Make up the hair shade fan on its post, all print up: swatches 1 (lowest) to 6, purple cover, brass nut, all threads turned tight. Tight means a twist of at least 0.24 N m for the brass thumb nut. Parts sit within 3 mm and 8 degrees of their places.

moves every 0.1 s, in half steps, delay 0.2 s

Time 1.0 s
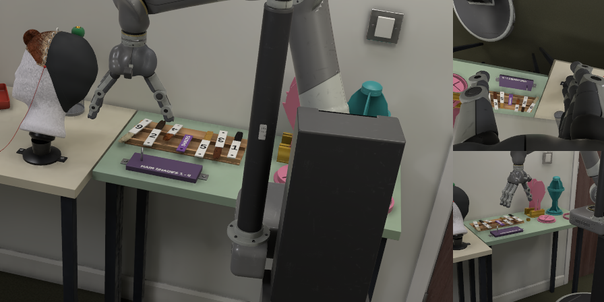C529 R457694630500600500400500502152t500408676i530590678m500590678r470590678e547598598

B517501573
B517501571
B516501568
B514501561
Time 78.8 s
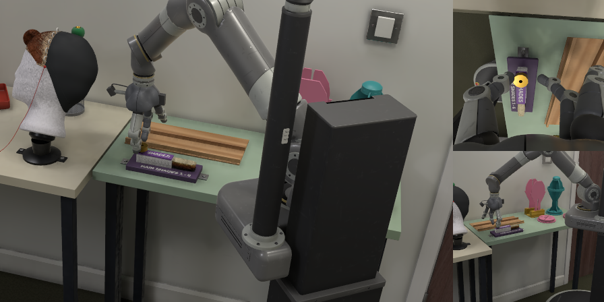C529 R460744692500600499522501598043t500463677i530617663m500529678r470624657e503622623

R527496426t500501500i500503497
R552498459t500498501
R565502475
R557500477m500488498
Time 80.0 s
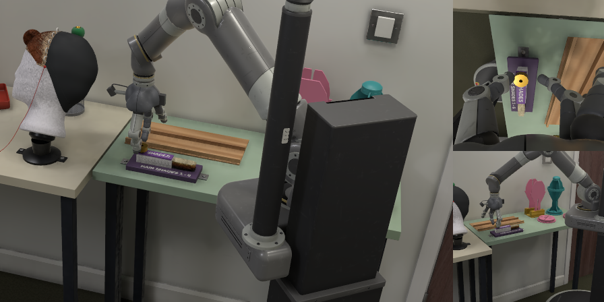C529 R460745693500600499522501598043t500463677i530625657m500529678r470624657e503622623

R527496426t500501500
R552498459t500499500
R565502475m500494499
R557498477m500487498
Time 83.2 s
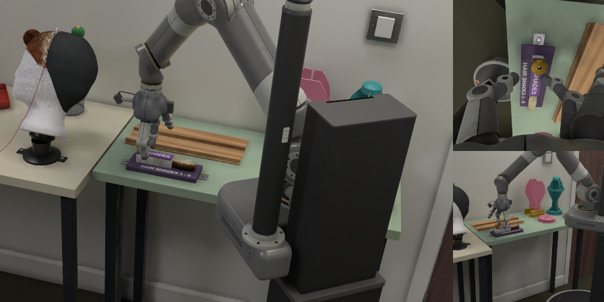C529 R469744681499600501520499598039t500469676i530625656m500532678r470624657e510613615

hold
Rm500502500
hold
hold
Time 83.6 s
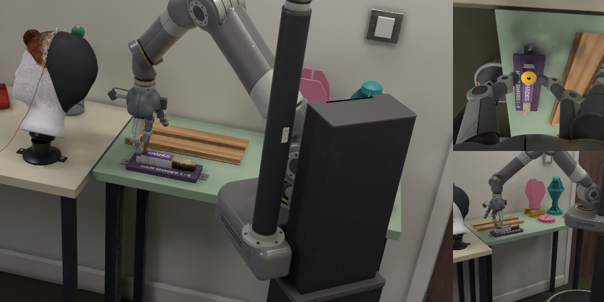C529 R464745685500600500522500598035t500469676i530625656m500528678r470624657e506617618

R505498478
R511498461
R529498461m500498500
R546500476m500491499
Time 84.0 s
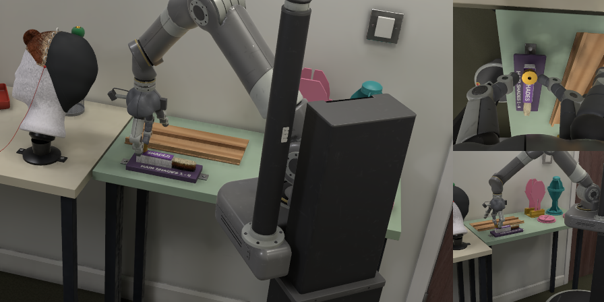C529 R464745683500600500522500598042t500469676i530625656m500534678r470624657e508615616

R533500524m500487498
R502500571m500495499
R470506568m500499500e469540534
R448502541m500501500
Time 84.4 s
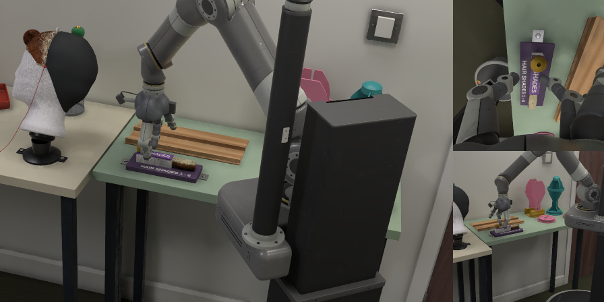C529 R471744681500600500522500598037t500469676i530625656m500529678r470624657e510613616

R432498532
R417502530t500508499m500501500
R420502486t500514498
R515512501498500495500t500514498m500506501 B500500500
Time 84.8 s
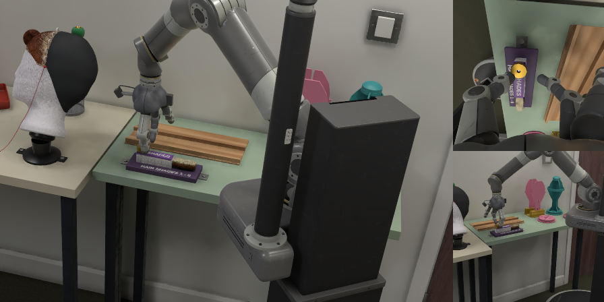C529 R467744691503600497519502598050t500455677i530625656m500528678r470624657e504621623

Rt500502499
R537496516t500499499m500504500
R528500512501502498500
Rt500507499
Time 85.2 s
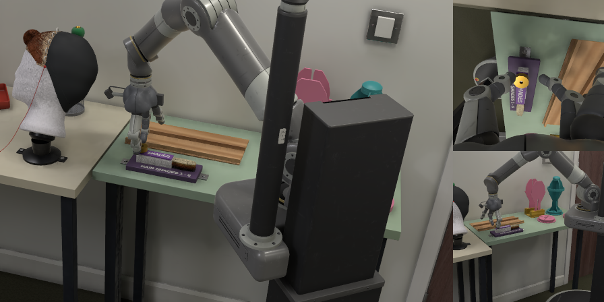C529 R463745690503600496517503598048t500461677i530625656m500533678r470624657e504621623

R525498504503498499500t500507499m500502500
R523496498t500508498
R522496491504494500500t500509498
R522496484506490501500t500510498
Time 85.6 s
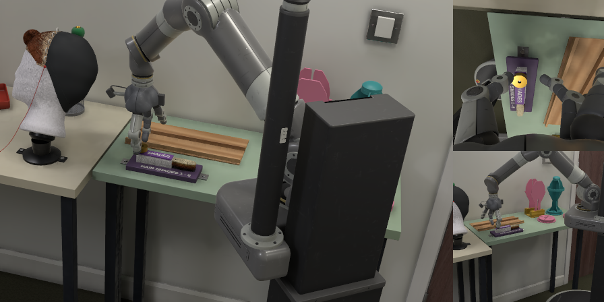C529 R463745691502600497521502598053t500458677i530625656m500534678r470624657e505620622

R521494481504476502500t500504499i500499501m500496499
R514496487502454501500t500508498i500495505m500486497r500498502
R508500493500440500500t500514497i500493506m500475493r500494505
R501500494498434499500t500522494i500493506m500467488r500491507
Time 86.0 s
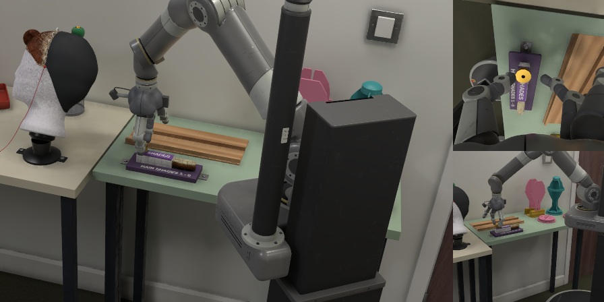C529 R466745688501600501513499599048t500463675i530625657m500535678r470624657e507617619

R502498496498448499500t500499502i500503497m500508503r500503497
R499500497498476499500i500506495m500515505
R498500495500494500500t500490504m500517505
Rt500495501
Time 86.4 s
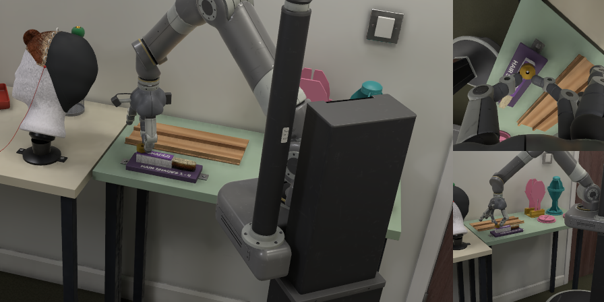C529 R467745687501600501469500595018t500476673i530619662m500517674r470618662e511615622

R504500502t500498500m500502500
R501500503m500498500
R494500499t500501500
R488502496499500502500m500498500
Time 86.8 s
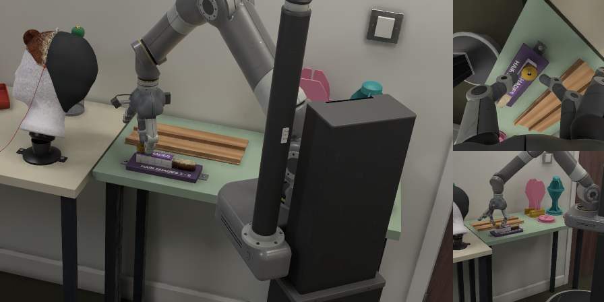C529 R467745686501600501467499594042t500467676i530625657m500532679r470625657e511615622

R488504496
R492504498t500505500m500494500
R495504497t500505500
R498502499t500505500m500494500
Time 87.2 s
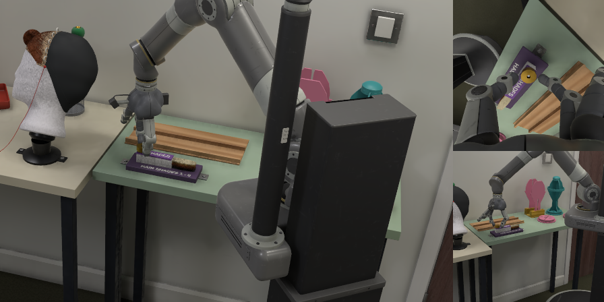C529 R465745686500600500467500594039t500468676i530625657m500530679r470625657e511616622

Rt500505500m500494500
Rt500505500m500494499
Rt500505498i500499501m500491497r500499501
Rt500514494i500496503m500477490r500493506
Rt500523490i500492506m500464482
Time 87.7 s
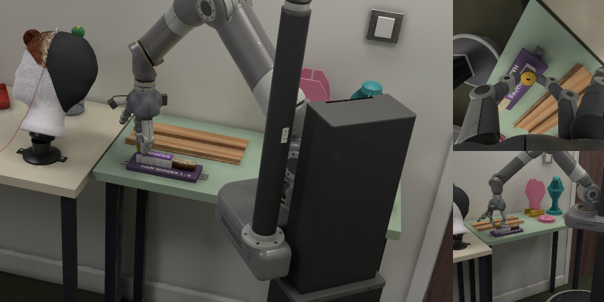C529 R464746686500600500467500594028t500473676i530625657m500524679r470625657e510616622

Rt500525489i500493506m500462481r500492506
R500498500497502501500t500525490i500492506r500492506
R500498500497506501500i500492506r500492506
R500498500500510500500i500492506r500492505
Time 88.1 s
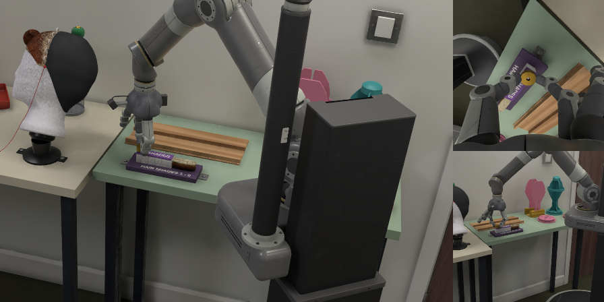C529 R464746686500600500467500594024t500475675i530618663m500523678r470617663e510616623

R500498500500512500500i500492505r500492505
R500498500500514500500i500492505r500492505
R500498500500516500500r500492505
R500498500500516500500i500494503r500492505
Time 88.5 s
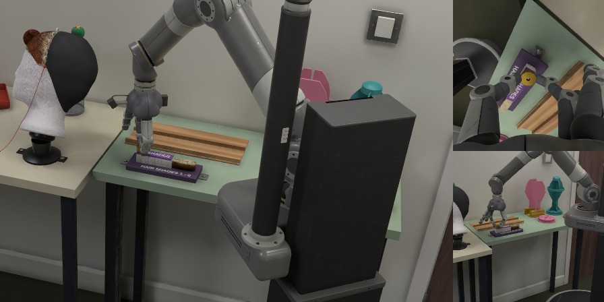C529 R464746686500600500474500596025t500475675i530607670m500523678r470607670e510616622

R500500500500498500500
Ri500495502r500496502
Ri500495502r500499500
hold
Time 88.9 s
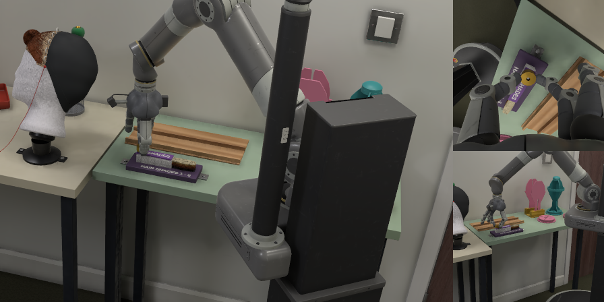C529 R464746686499600500475500597025t500474675i530600674m500523678r470599675e510616622

Ri500496502r500499500
Rt500520492i500498501m500469486r500498501
R500498500t500508498i500501500m500487496r500499500
R500496500t500499500i500502499m500501500r500501500
R500490500t500498500m500502500
R500484500t500497500m500502500
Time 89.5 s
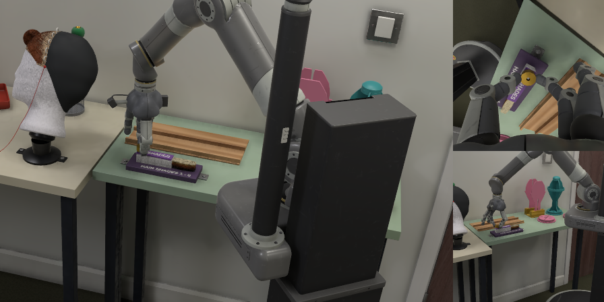C529 R464746686500600500476500597026t500474676i530596676m500523678r470596676e510616622

R500474500t500496500m500503500
R500464500t500491500i500513493m500509500r500512493
R500454500t500493500i500519489r500519488
R501450498t500495500i500519488r500520487
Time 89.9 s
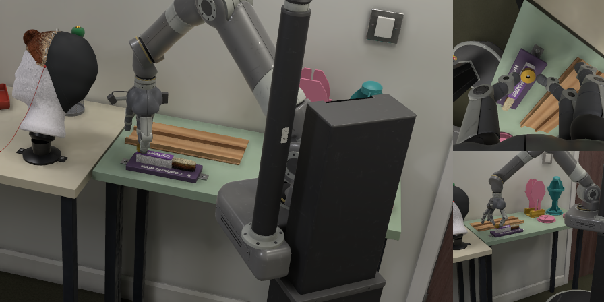C529 R464741686499600500476500597034t500470676i530597675m500527678r470598675e512614620

R500452500i500515489r500514489
R502458501i500510492r500509493
R502470501t500499500r500504496
R500482500i500503497
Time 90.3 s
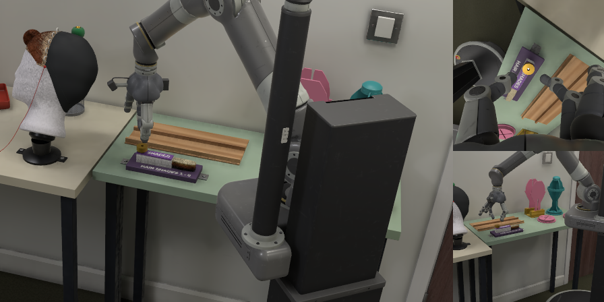C529 R464731686499600500477500597047t500464676i530620661m500534678r470619662e516610618

R500490500r500505496
R500496500i500501499
Ri500501499
hold
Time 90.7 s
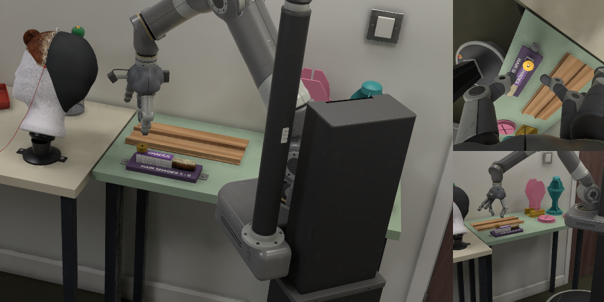C529 R464727686500600500477500597048t500463676i530624658m500534678r470622659e517609617

hold
hold
hold
hold
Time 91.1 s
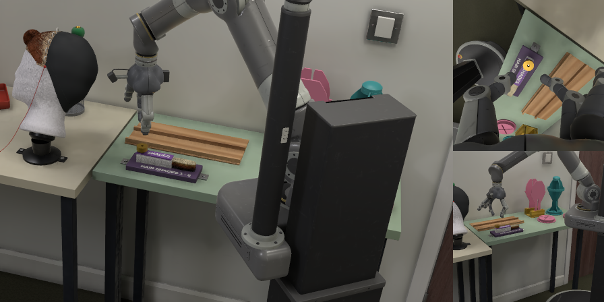C529 R464727686500600500477500597048t500463676i530624657m500534678r470625657e516610617

hold
hold
hold
hold
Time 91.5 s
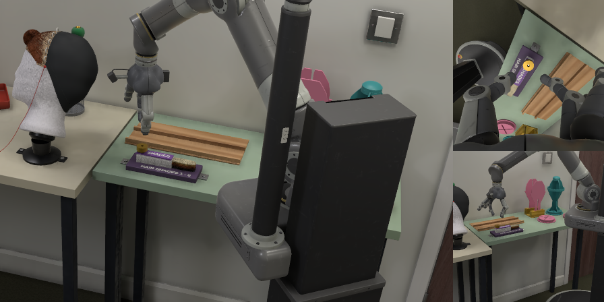C529 R464727686500600500477500597048t500463676i530624657m500534678r470625657e516610617

done
